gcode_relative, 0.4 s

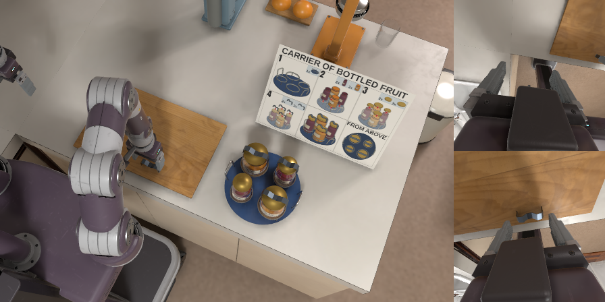R 336 -83 974, -8 0 -100, 0 -100 0, 78. L 332 305 1183, 0 0 -100, 0 -100 0, 94. Base. Camera -11 -515 2330, 33 15 -93, 41 -91 0

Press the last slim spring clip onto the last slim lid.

T1 G91 G1 X0.6 Y-0.1 Z-31.5 A-0.1 B0.2 C0.5 S77.8
